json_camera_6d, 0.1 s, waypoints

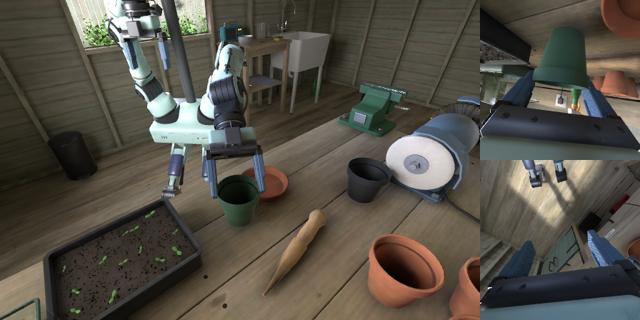R -267 -285 692, 4 82 58, 99 5 -13, 94. L -3 57 459, 13 94 -32, 99 -10 8, 83. Camera 411, -4 -82 -58
{"right": {"position": [-0.267, -0.285, 0.692], "rotation": [0.130, -0.577, 0.806, 0.991, 0.046, -0.127], "gripper": 0.094}, "left": {"position": [-0.003, 0.057, 0.459], "rotation": [-0.046, 0.328, 0.944, 0.991, -0.105, 0.085], "gripper": 0.083}}

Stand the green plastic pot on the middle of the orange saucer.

{"right": {"position": [-0.267, -0.285, 0.692], "rotation": [0.130, -0.577, 0.807, 0.991, 0.046, -0.127], "gripper": 0.094}, "left": {"position": [0.029, -0.002, 0.490], "rotation": [-0.037, 0.318, 0.947, 0.993, -0.097, 0.071], "gripper": 0.081}}
